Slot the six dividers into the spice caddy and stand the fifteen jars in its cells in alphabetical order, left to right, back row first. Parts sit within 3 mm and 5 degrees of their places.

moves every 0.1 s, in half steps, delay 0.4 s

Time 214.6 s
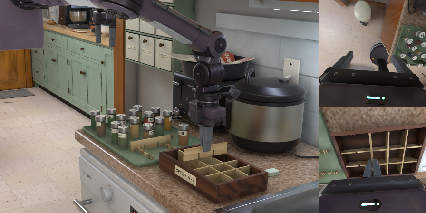C515 R535613563499600500552500414003e481508526 L447562729500600500555500417110e375474731

R496510499
R496510499
R496506499
R494504498
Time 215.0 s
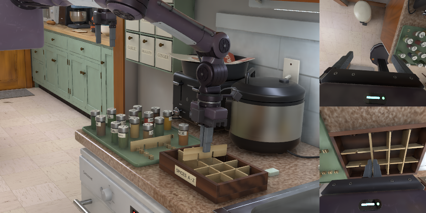C515 R535614563495600497552500414003e483508530 L447562729500600500555500417110e375474731

R496506499
R496508499
R499510497
hold
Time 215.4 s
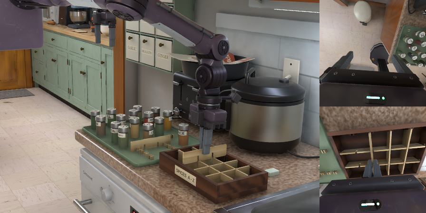C515 R534615563495600497552500414003e483509530 L447562729500600500555500417110e375474731

R500510494
hold
hold
R499512497
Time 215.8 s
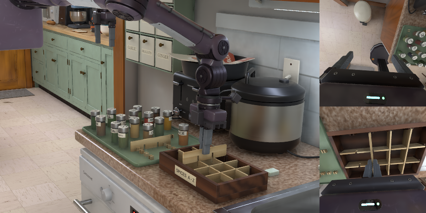C515 R534615563495600497552500414003e484509530 L447562729500600500555500417110e375474731

hold
R498514499
hold
hold
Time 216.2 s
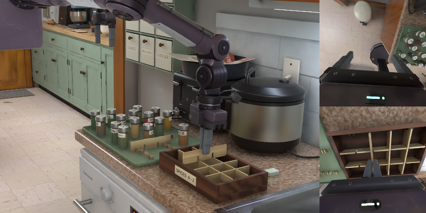C515 R534615563495600497552500414003e484509530 L447562729500600500555500417110e375474731

R499514497
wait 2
R499506497
R499498497
R499492497
R496486499
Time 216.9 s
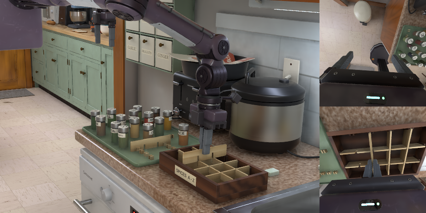C515 R534615563495600497552500414003e484509531 L447562729500600500555500417110e375474731

R496486501
hold
hold
hold
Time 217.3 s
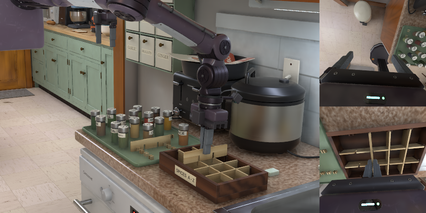C515 R535615562494600496552500414003e484509530 L448562729500600500555500417110e375474731

hold
R497498501
R497498501499500502500
R496496501498500506500
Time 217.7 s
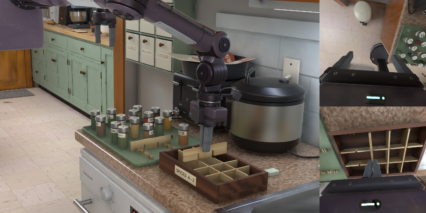C515 R534613563494600497552500414003e483508529 L447562729500600500555500417110e375474731

R496496501495500507500
R498498499496500505500
R498502499496500505500
R498506499
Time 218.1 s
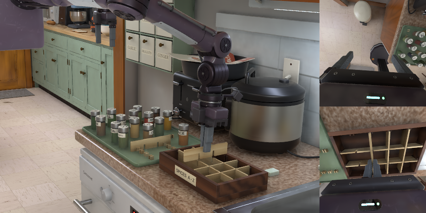C515 R534613563492600496552501414003e484508531 L447562729500600500555500417110e375474731

R496506499
R494502498
R494500498
R494498498
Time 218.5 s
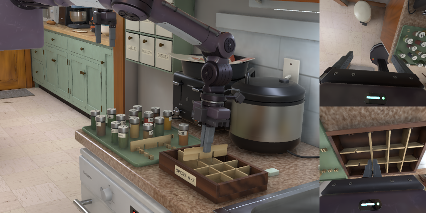C515 R535614562489599493552500414003e486509534 L447562729500600500555500417110e375474731

R494498500
hold
R495500502
R497500503
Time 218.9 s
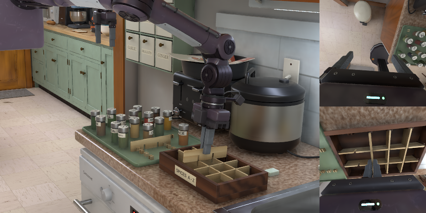C515 R534615562489599493552500414003e486509534 L447562729500600500555500417110e375474731

R499498504
R501498503
R502498501
R503500499
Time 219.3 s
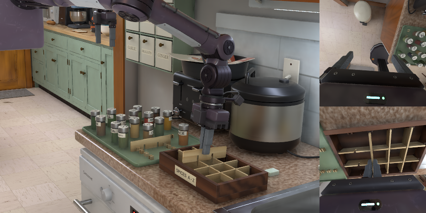C515 R534615562489599493552500414003e486509534 L447562729500600500555500417110e375474731

R501500498501500498500
R495498496
R492498497
R491498501
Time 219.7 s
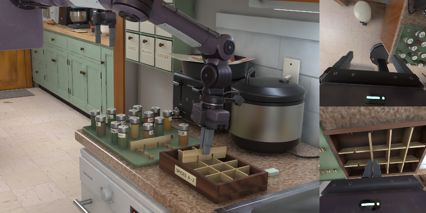C515 R534615562488599493552500414003e486509535 L447562729500600500555500417110e375474731

R492498504
hold
R497498503
R499500502
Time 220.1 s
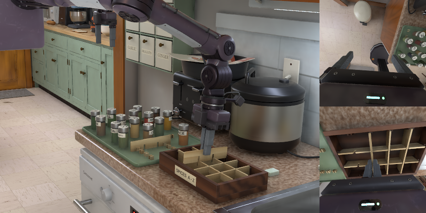C515 R535615562489599494552500415003e486509534 L447562729500600500555500417110e375474731

R500500500
R499498497
R497498497
R495498496
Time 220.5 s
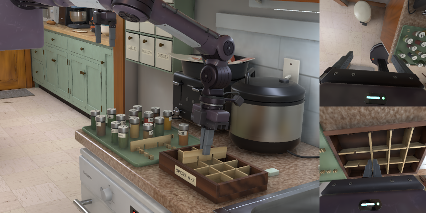C515 R534615562489599493552500414003e486510534 L447562729500600500555500417110e375474731

R492498497
R492498499
R491500501
R492500504
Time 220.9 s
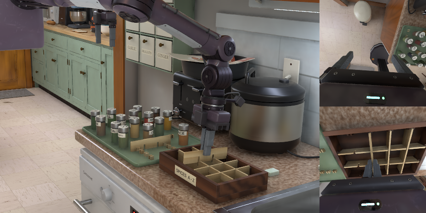C515 R535616562489599494552500414003e486510534 L447562729500600500555500417110e375474731

R495500502
R497500501
R498500499
R497500497
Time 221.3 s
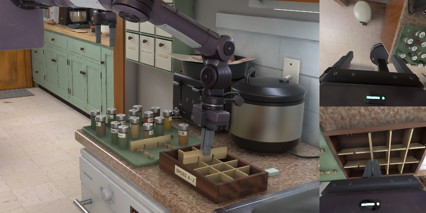C515 R535616562489599493552500415003e486510534 L447562729500600500555500417110e375474731

hold
R495500496
R494500498
R493500502
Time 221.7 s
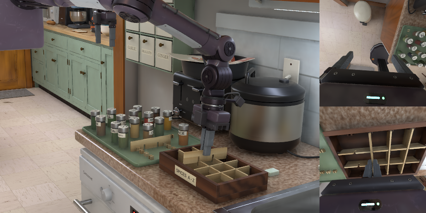C515 R535616562489599493552500414003e486510535 L447562729500600500555500417110e375474731

hold
R492500504
hold
R494500500
R494500498
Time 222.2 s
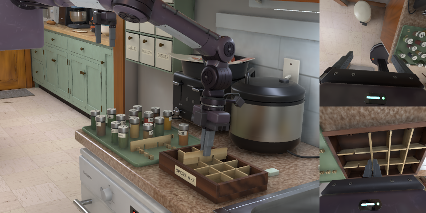C515 R535616562489599493552500415003e486510534 L447562729500600500555500417110e375474731

R497500497
R497502497
hold
R494502498
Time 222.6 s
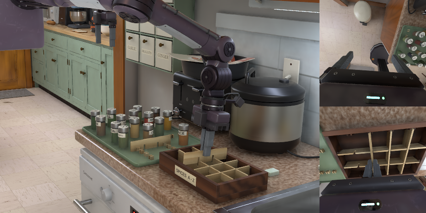C515 R535616562489599493552500415003e486510535 L447562729500600500555500417110e375474731

R494502500
R493502502
R493500502
hold
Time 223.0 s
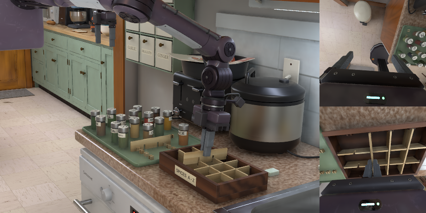C515 R535616562489599493552500414003e486510535 L447562729500600500555500417110e375474731

hold
R496500499
hold
hold
hold
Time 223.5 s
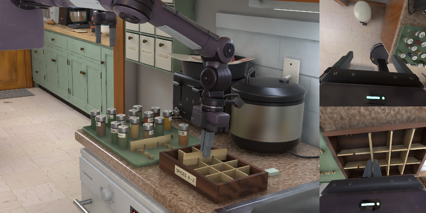C515 R535617562489599493552500415003e486510534 L447562729500600500555500417110e375474731

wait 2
R496508501
R496516501
R496520499
R496518499
R496520501
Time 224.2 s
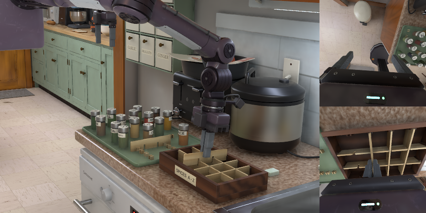C515 R535617562489599493552500414003e486511535 L447562729500600500555500417110e375474731

R496520501e510508521
R496512499e507502515
hold
hold
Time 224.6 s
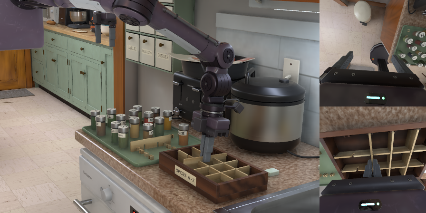C515 R535621562490599494552500414003e487512536 L447562729500600500555500417110e375473731

hold
R498508499500500500513
hold
hold
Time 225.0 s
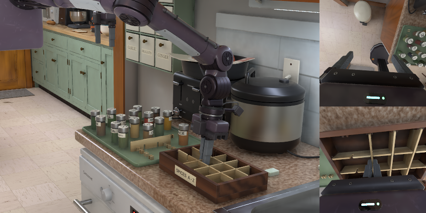C515 R534623562489599493552500414003e487512537 L447562729500600500555500417110e375474731

hold
hold
hold
R495482502
R496460501
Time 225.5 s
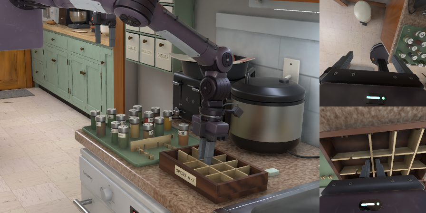C515 R534624562489599493552500414016e487513538 L447562729500600500555500417110e375474731

R493440508
R485424522
R475434544500500500503
R461468573
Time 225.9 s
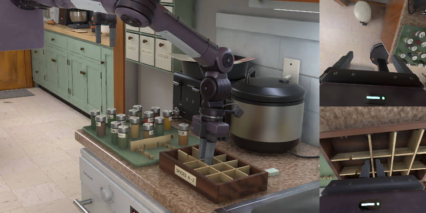C515 R534622562489599493552500414016e487511536 L447562729500600500555500417110e374474731

R451492593501500498500e516498527
R447498598504500495500e518496528
R450498597505500493500
R449498594505500493500
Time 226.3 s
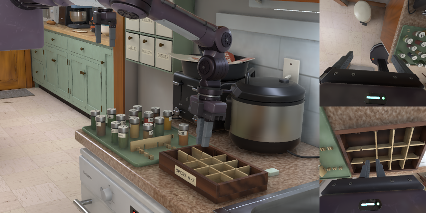C515 R532609567490599494552500414016e485507532 L447562729500600500555500417110e375474731

R448498596505500493500
R451498595505500493500
R454500590506500494500
R456502580504500495500e518504551
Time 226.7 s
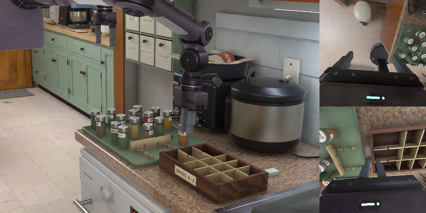C515 R521608588493600495552499414019e487507537 L447562729500600500555500417110e375473731

R463502567503500497500
R473504550
R481506529
R491502512
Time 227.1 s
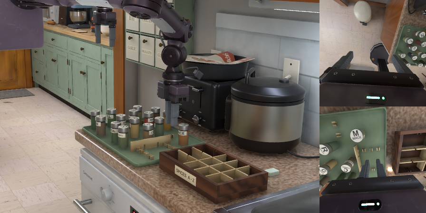C515 R510608611499600499551500414019e492509549 L447562729500600500555500417110e375474731

hold
hold
hold
hold
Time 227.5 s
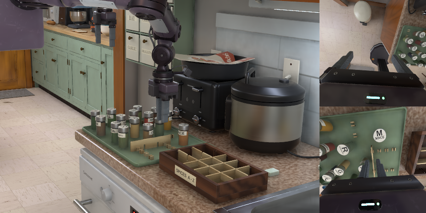C515 R505609621500600500551500414019e494510554 L447562729500600500555500417110e375474731

R499500497
R499500496
hold
hold
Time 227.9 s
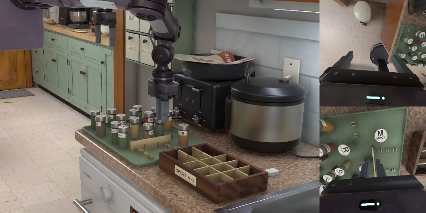C515 R505609621500600500552500414019e494510554 L447562729500600500555500417110e375474731

hold
R496520499
R496544499
R496558499
R499560497501498498500
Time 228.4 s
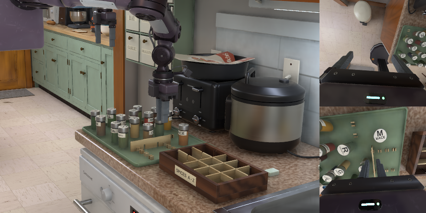C515 R505610621499600500552500414019e494510554 L447562729500600500555500417110e375474731

R499548497
R499532497e501512520
R496514499
hold
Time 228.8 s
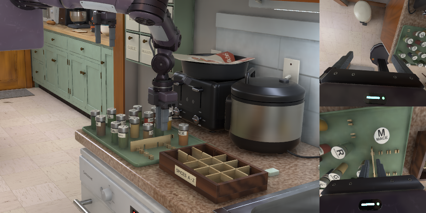C515 R505620621499600500552500414019e493516557 L447562729500600500555500417110e375474731

R498498499
R498498499500502500481
hold
hold
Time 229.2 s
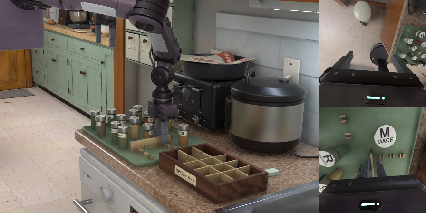C515 R505626621500600500552500415019e493517558 L447562729500600500555500417110e375474731

hold
hold
hold
hold
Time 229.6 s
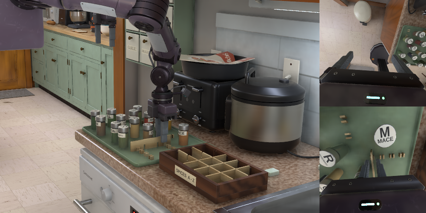C515 R505626621500600500552500414019e493517558 L447562729500600500555500417110e375474731

hold
R498478499
R501454498
R506432489
R515422476
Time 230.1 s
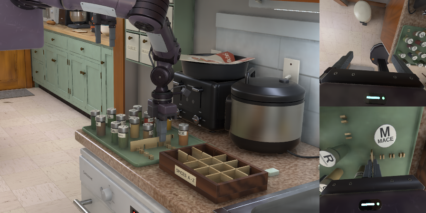C515 R505626621500600500552500414003e493517558 L447562729500600500555500417110e375474731

R532436454
R547462434e489476455
R558484423e487482459
R561494420
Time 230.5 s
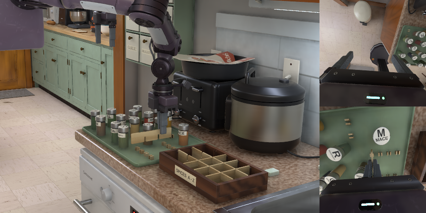C515 R506617620500600500552500414003e493513555 L447562729500600500555500417110e375474731

R561498420
R560500422
R558500423
R552500427
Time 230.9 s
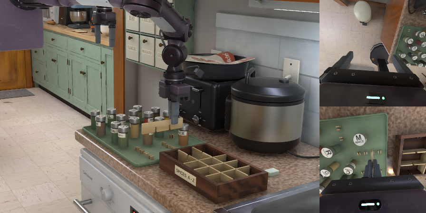C515 R515608607500600500552500414003e490508544 L447562729500600500555500417110e375474731

R543502439
R534506453e504500506
R518514473e510498514
R505520491e509504516
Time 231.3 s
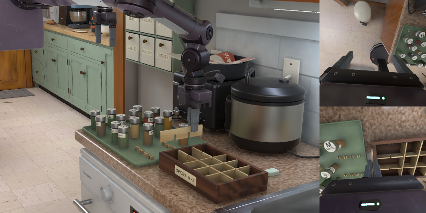C515 R531608587499600501552501414003e487508535 L447562729500600500555500417110e375474731

R498512499e505510510
Re505504508
R496498501
R496498501
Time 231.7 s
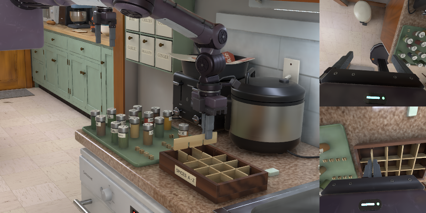C515 R538611579500600501552501414003e487508536 L447562729500600500555500417110e375473731

hold
hold
hold
R497496503
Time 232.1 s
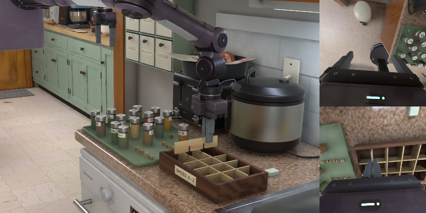C515 R538612579500600500552500414003e487508536 L447562729500600500555500417110e375474731

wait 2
R496498501
hold
R494502500
R492510499
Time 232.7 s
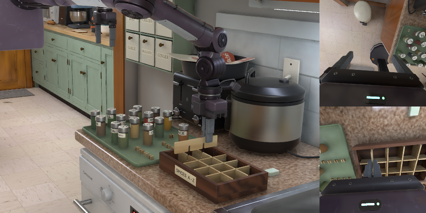C515 R538612579500600500552500414003e487508536 L447562729500600500555500417110e375474731

R492512499
R494510500
R494504500
R494500498
R494502498
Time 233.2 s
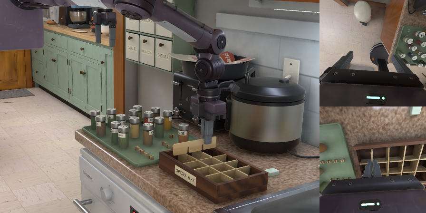C515 R537613579500600500552500414003e487508536 L447562729500600500555500417110e375474731

hold
R496504499
R499504497
R499502496
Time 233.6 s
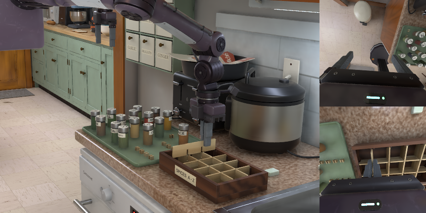C515 R537615579500600500552500414003e487509536 L447562729500600500555500417110e375474731

R498502493
R498502495
R497502497499498497500
R496502501
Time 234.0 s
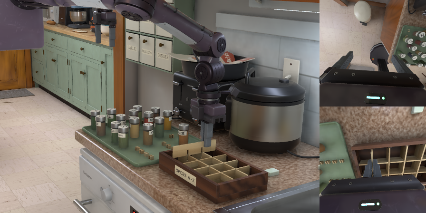C515 R537615579499600500551501414003e487509536 L447562729500600500555500417110e375474731

R494502500
R494502500
R494504498
hold
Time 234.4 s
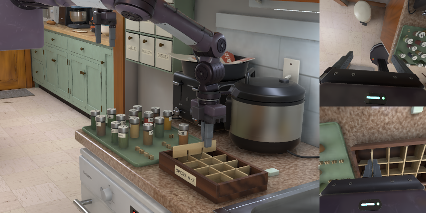C515 R537615578500600500551500414003e487509536 L447562729500600500555500417110e375474731

hold
hold
R494494498
R494486498
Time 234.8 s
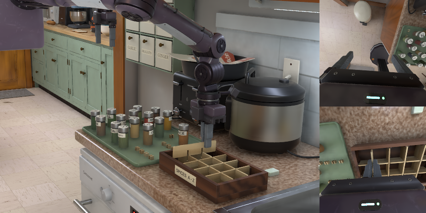C515 R537616579500600500552500414003e487509536 L447562729500600500555500417110e375474731

R494480498
R496480499
R496486501
hold
R497498501
